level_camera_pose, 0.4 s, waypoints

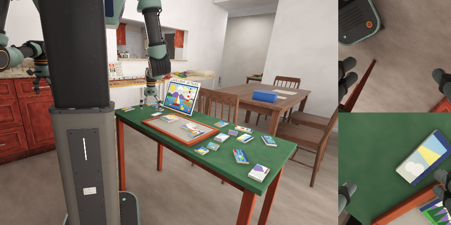R -111 357 1154, 0 100 -1, 99 0 16, 106, tips 0 -62 146, 12 61 146, -12 61 147. L -665 237 950, 0 100 0, -97 0 25, 103, tips 0 61 145, 12 -59 147, -12 -59 147. Base. Camera 422, 2 32 95, 100 -5 0
R472589539500600499599500516106t500500500i500500500m500500500 L334559487500600500403500525103t500500500i500500500m500500500 B500500500

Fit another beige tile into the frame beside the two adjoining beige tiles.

R442589559500600499582500557106m500499500 L334559487500600500403500525104
